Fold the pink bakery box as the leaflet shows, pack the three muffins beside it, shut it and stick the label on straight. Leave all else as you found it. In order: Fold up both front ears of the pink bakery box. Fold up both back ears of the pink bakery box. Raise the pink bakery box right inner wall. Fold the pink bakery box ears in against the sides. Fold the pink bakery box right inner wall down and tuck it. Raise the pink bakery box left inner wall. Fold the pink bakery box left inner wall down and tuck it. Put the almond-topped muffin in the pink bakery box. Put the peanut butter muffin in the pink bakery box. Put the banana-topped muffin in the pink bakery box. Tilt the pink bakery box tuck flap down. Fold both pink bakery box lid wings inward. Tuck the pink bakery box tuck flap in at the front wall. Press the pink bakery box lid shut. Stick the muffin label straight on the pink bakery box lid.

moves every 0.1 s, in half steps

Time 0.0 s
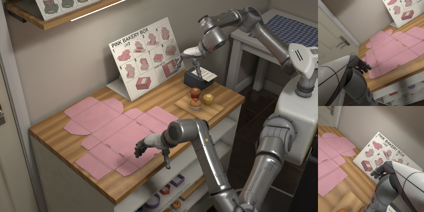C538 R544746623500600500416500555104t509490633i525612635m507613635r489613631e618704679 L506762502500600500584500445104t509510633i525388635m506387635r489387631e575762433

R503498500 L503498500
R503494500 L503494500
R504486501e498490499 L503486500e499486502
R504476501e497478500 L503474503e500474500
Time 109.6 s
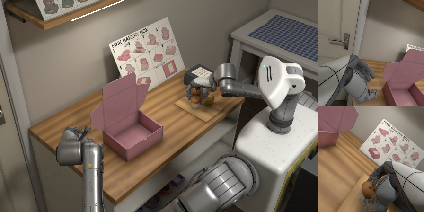C538 R556777613493600505422491562045t513519634i526580636m507581635r489545561e663753585 L442748513547564560579500439029t515472634i526426635m507426635r490457571e470750389

R464408455t500509499
R438432437t500509499
R418462423500500500500t500508499m500496499
R411484420t499508499
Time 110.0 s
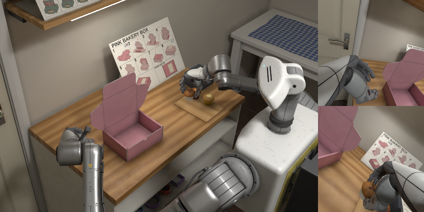C538 R543759600493600506422491562043t514520634i526579635m506580635r489546560e647750592 L442748513547564560579500439029t515472634i526426635m507426635r490457571e470750389

R407494417502502501500t499508499
R407496417500502503500t499508499
R407496422t499508499
R404496425500502503500t499508499
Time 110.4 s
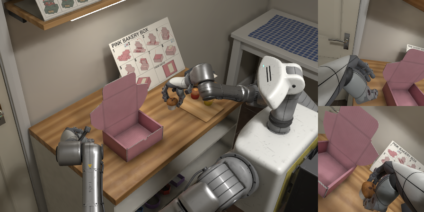C538 R523759583492599506423490563043t514520634i526579635m507580635r489546560e619755590 L442748513547564560579500439029t515472634i526426635m507426635r490457571e470750389

R403498426t499508499
R401500428t499508499
R402500431502502501500t499508499
R401500432t499507499e393488457
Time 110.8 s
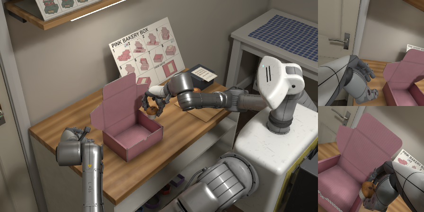C538 R501759567492599507424489564042t514521634i526579635m507579635r489546560e593755582 L442748513547564560579500439029t515472634i526426635m507426635r490457571e470750389

R401500432500502503500t498507499e400484455
R402504433t498508499i499495500m500495500e409484450
R408522438500500503500t498508499e422490447
R418536446t498509498e439498448
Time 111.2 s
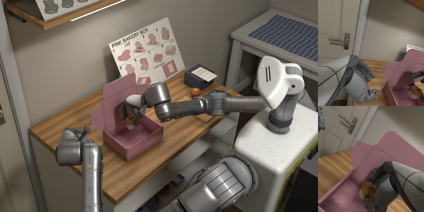C538 R479761552492599508425489565042t514520634i526578636m507579636r489546560e573751571 L442748513547564560579500439029t515472634i526426635m507426635r490457571e470749389

R451530468t498509499m500496499e467502468
Rt498509499
Rt498509499i500496499
Rt498509499
